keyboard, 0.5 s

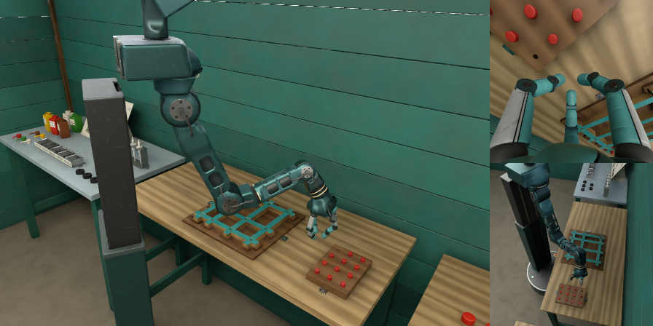R 272 756 1043, -1 100 0, -95 -1 31, 23, tips 0 -20 152, 17 10 152, -17 10 152. Base. Camera 836, 1 43 90, 100 -2 0

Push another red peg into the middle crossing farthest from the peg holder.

> d36 f22 s49 e1
